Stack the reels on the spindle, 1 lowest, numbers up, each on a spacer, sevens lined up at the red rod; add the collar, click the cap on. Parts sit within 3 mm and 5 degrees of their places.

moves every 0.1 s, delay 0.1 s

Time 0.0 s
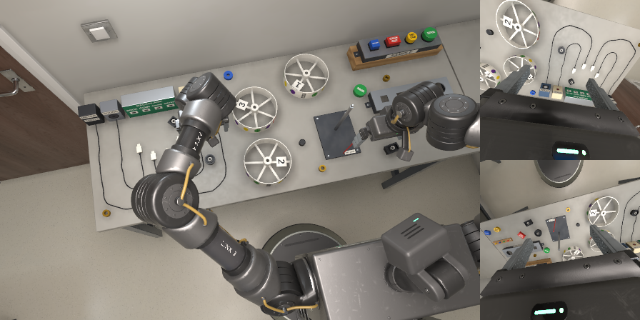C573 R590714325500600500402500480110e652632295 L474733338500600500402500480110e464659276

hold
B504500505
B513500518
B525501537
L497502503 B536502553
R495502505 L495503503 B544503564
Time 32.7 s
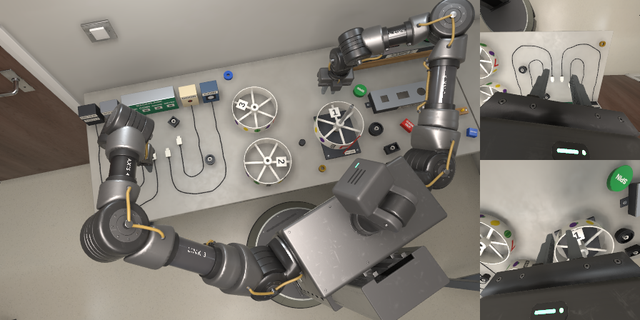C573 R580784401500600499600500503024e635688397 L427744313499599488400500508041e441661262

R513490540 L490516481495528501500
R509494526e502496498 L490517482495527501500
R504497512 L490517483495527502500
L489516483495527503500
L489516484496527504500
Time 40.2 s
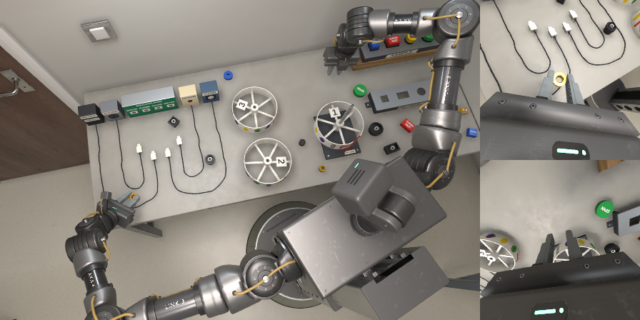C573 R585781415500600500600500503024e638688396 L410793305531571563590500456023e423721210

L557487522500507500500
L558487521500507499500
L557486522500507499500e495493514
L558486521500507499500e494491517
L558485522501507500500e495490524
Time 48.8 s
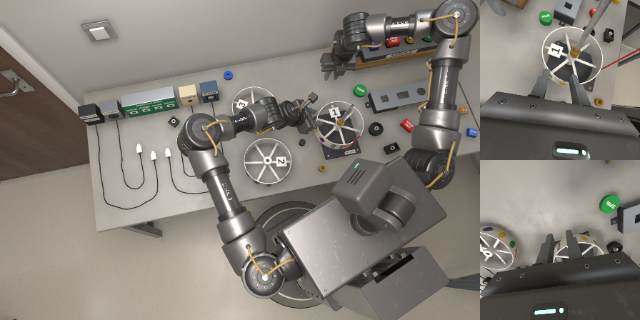C573 R581782409500600500600500508024e636688397 L566785373566571526537500407039e470711326

R467513448500489500500e461500502 L441493513e469490479
R467513448500489500500 L441493514
R467512449500488500500 L442493513
R468512449499488500500 L442493513
R467512449499488500500 L443493513
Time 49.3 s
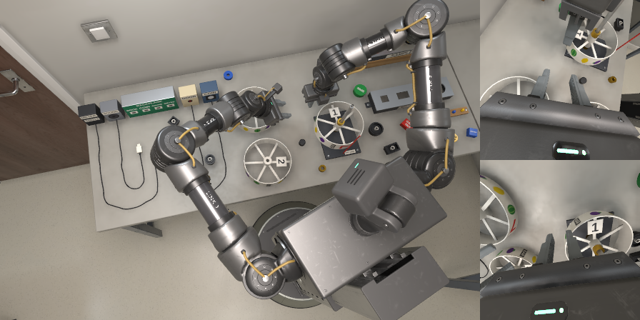C573 R565788385500600501596499527024e617689398 L538782380566570526537500407039e455707316

R468512449500489500500e444505489 L445493513
R468512449500489501500e443505485 L450494512
R469512450500489501500 L461495509
R471511454499490500500 L475497505
R479509465499492500500 L488498503
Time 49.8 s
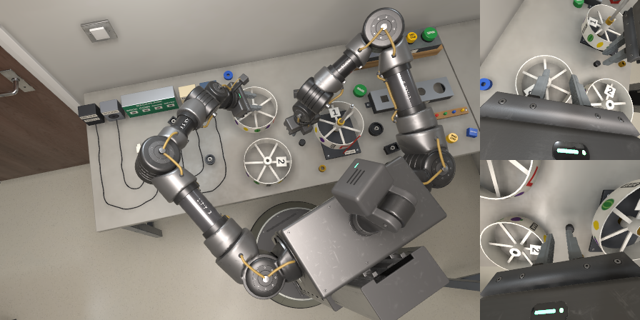C573 R549794360500600501589500545024e589692392 L513779385566570526536500407039e447706309

R485505477500494500500
R493502490
L502500500
R500500500
hold
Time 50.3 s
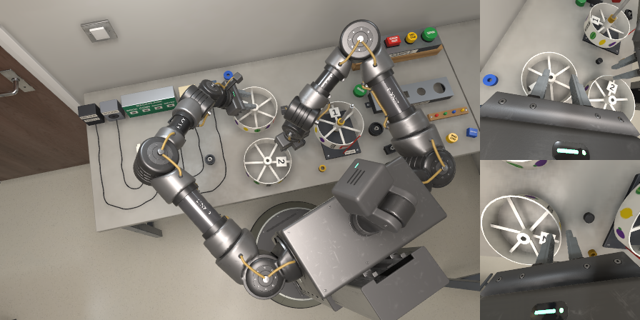C573 R543797350501600501585499552024e577694387 L510778386566571526537500407039e447705308

hold
hold
hold
R501509500
R501518500
R500524499
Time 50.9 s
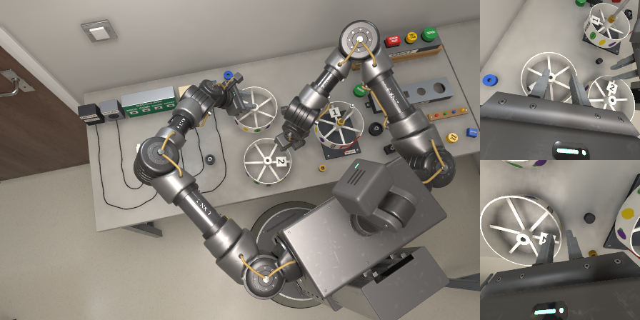C573 R543799350500600501585499552024e577695387 L510778386566571526537500407039e447705308

R499524500
R500519500
R501512500e498508501
R501505499500500501500e500502501
R500502500
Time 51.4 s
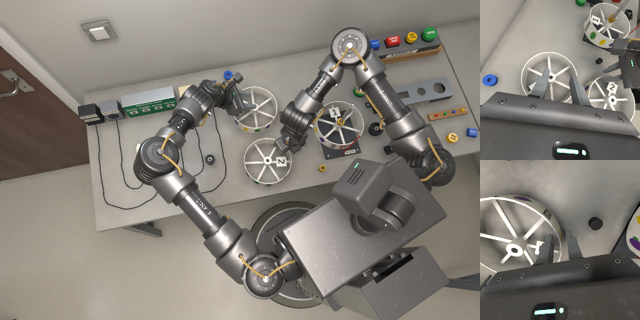C573 R543808350500600500585499552024e575704388 L510778386566571526537500407039e447705308

hold
R500500500
hold
R500499500500500500476
hold
R500500500
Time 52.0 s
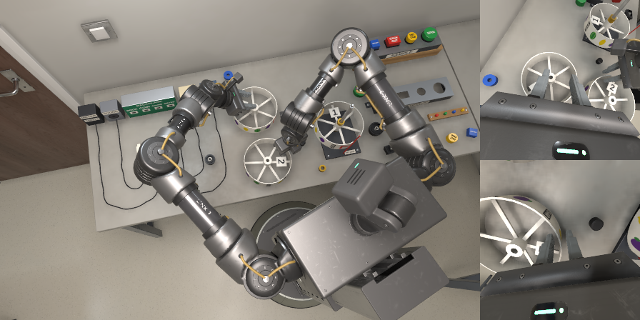C573 R543808350500600500585500552022e575704388 L510778386566571526537500407039e447705308

hold
hold
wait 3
R500491499499497500500
R500480499499493500500
R500463501500486500500
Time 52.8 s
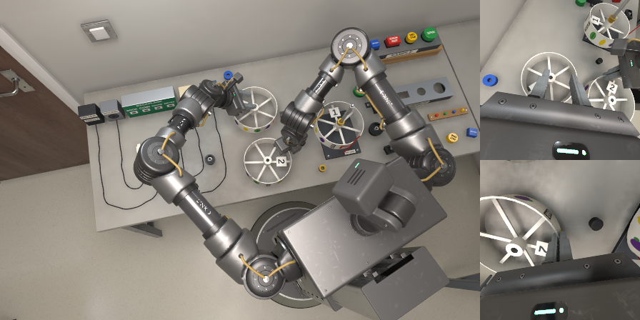C573 R543807349500600500585500553002e575703388 L510778386566571526537500407039e447705308

R502451502500481500500
R506444505500477500500e524451495
R510444509500475500500e532451496
R514447513500474500500e538455497
R517448516499473500500e543460498
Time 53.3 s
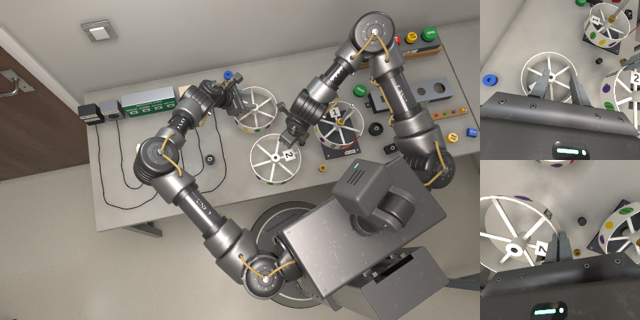C573 R545785351500600500564500577002e584684386 L510778386566571526537500407039e447705308

R520450518499472500500e546464497
R521452519500472500500
R521454520500472500500
R522456520500472500500
R523459521500472500500
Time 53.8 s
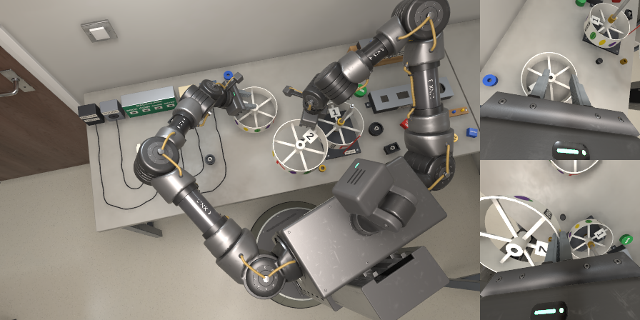C573 R554761360500600500522500598002e606667385 L510778386566571526536500407039e447705308

R523464521500472500500
R524470522500472500500
R524476523500472500500e536491493
R525484523500472500500e533495495
R526491524500472499500e530500498
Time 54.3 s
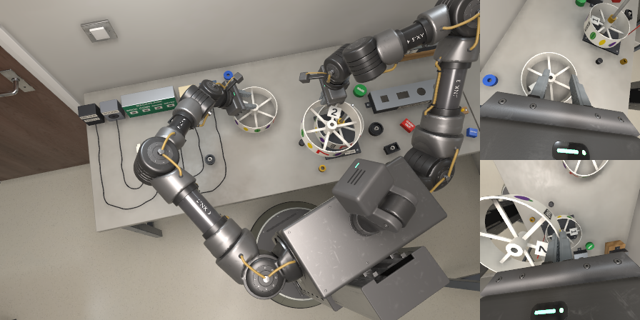C573 R565745370500600500475500597002e626660382 L510778386566571526537500407039e447705308

R525501523500474500500e526507502
R524509522500476500500e523510504
R519511517500481500500
R513510511500487499500
R506505505
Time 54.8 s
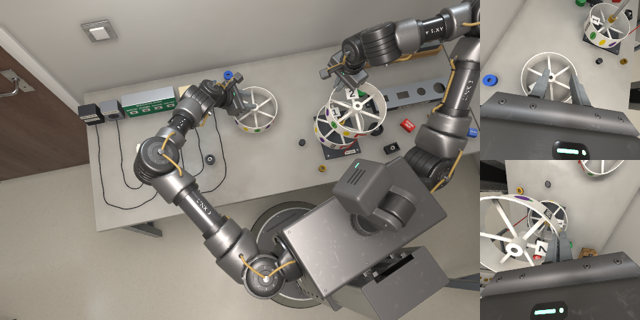C573 R577745381499600500438500578002e639662382 L510778386566571526537500407039e447705308

hold
hold
hold
hold
R500500500499500500500
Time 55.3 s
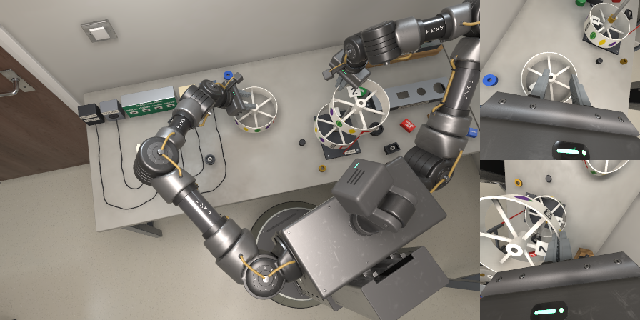C573 R579746382500600500434500575002e640663383 L510778386566571526537500407039e447705308

hold
hold
hold
R499503508500499500500
R499506515
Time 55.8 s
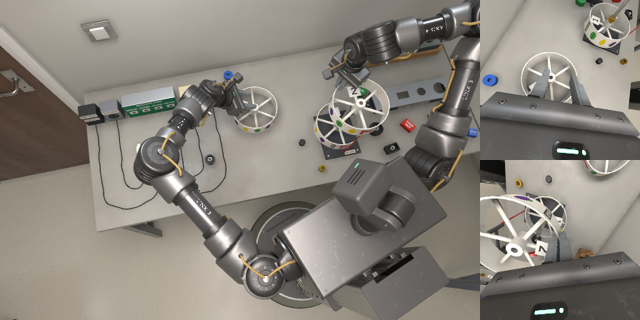C573 R578747383500600500434500575002e640664383 L510778386566571526537500407039e447705308

R498509517500499500500
R498510513
R499511507
R500511502
R500511499
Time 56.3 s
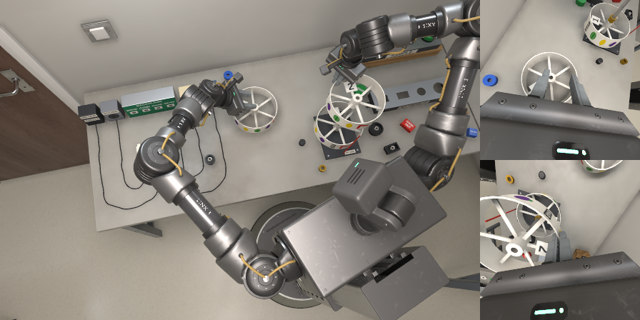C573 R578751389500600500433500574002e639667386 L510778386566571526537500407039e447705308

R500511499
R500510499
R500509500
hold
R500502499
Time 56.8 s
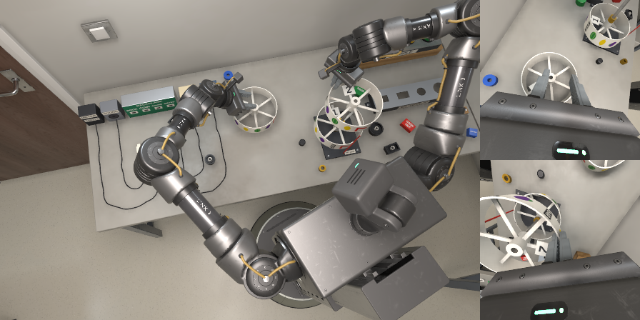C573 R578757389500600500433500574002e638670388 L510778386566571526537500407039e447705308

hold
hold
R500499500
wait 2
R500510499
R500522499
R500537500e492518512
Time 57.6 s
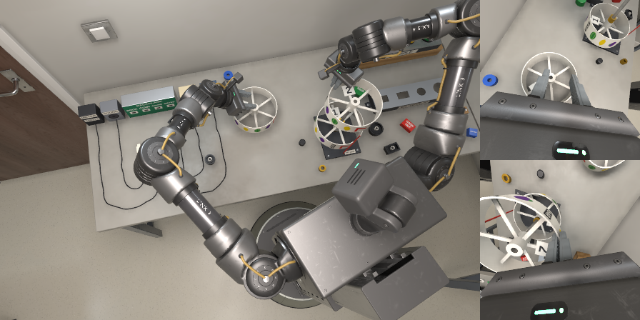C573 R578758389500600500433500574002e638671388 L510778386566571526537500407039e447705308

R500544500
R500545500
R500541499
R500534499
R500526499
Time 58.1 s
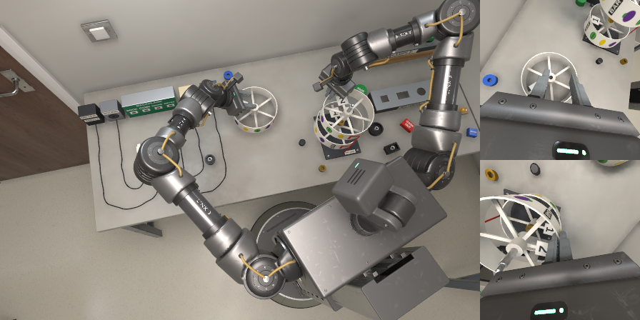C573 R578777389500600500433500574002e633682395 L510778386566571526537500407039e447705308

R500518499
R500511499
R500505500
R500501500500500500518
hold
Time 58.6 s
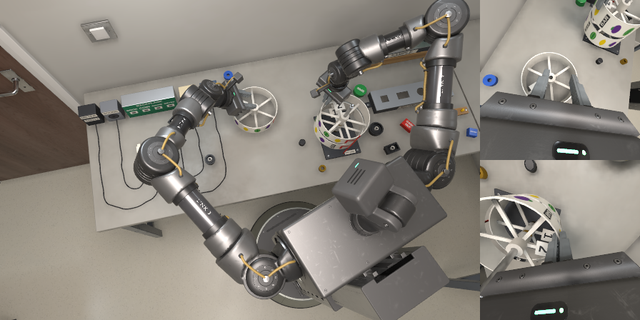C573 R578786389500600500433500574002e631688398 L510778386566571526537500407039e447705308

hold
hold
hold
hold
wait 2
R500492500 L507503494
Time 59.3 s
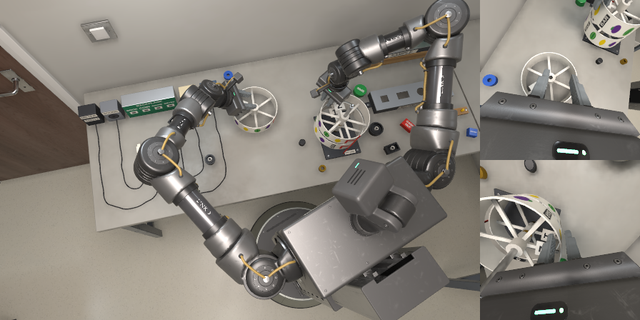C573 R578786389500600500433500574020e631688398 L510778386566571526537500407039e447705308

R501483501500501500500e503486494 L517506487
R503473507500505500500 L530510477
R506471517500510500500 L540512470
R511477532500519500500 L546515464
R515486544500526500504 L547516465e505506506
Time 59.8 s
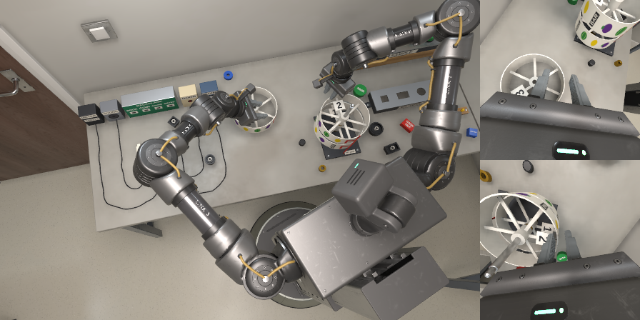C573 R579776393500600500439500579020e635682395 L522783377566571526537500407039e446707308

R517494549500529500500 L547516465
R515497546500527500500 L546516466
R511499534500520500500 L546515464
R507499522501513499500 L546515464
R504500510501506499500 L545515464
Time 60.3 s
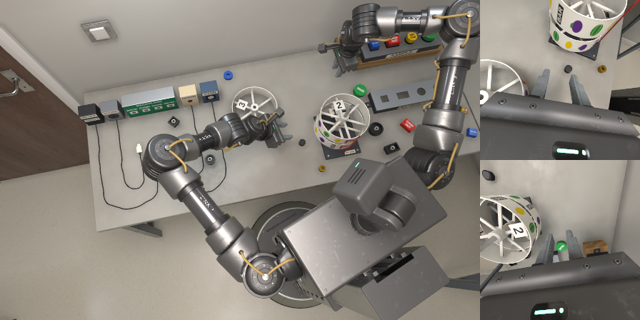C573 R586774413499600499476501597024e641684395 L545790360566571526537500407039e450712312

L546516464e526517521
Re499498499 L546516465e530516522
R500500500 L546515465
L544514466
L540514468
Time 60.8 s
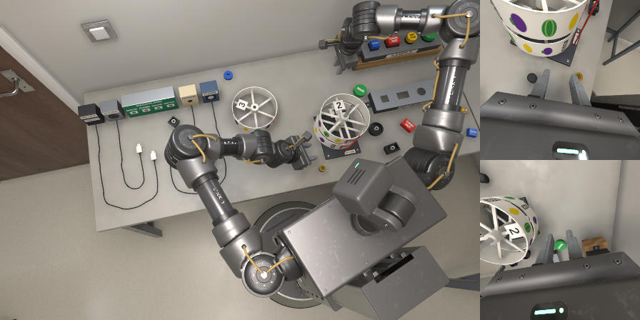C573 R587774415500600500480500598024e641684394 L567798343566571526537500407039e462720322

L531510476
L520507484
L509504493
hold
hold
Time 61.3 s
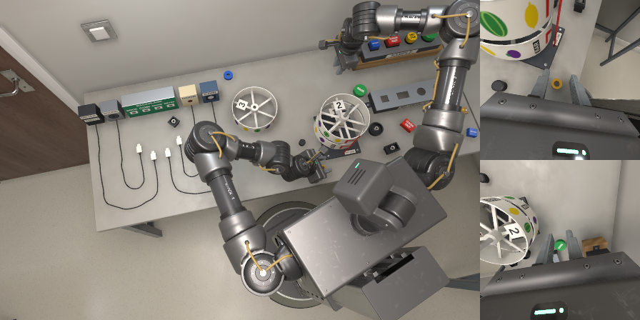C573 R587774415500600500480500598024e641684395 L578802334566571526537500407039e474728328

hold
hold
hold
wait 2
L500508500
L500517500
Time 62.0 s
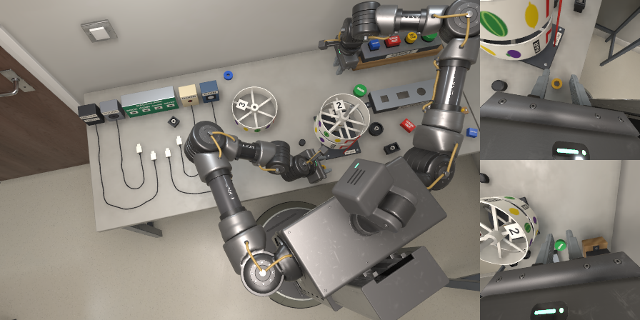C573 R587774415500600500480500598024e641684395 L578802334566571526536500407039e474728328

L500525499e499523497
L500524499
L500519500
L500513500
hold
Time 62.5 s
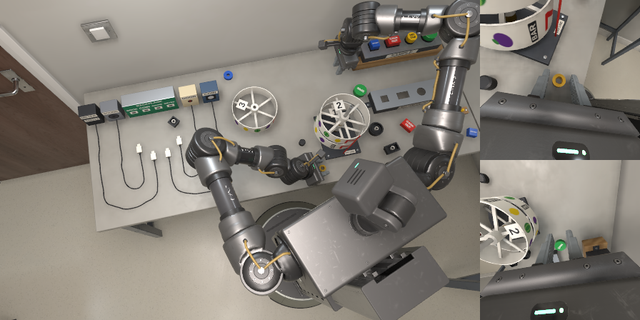C573 R587774415500600500480500598024e641684395 L578812334566571526536500407039e474737327

hold
hold
L500500500499500500461
hold
L500500500500500500500
hold
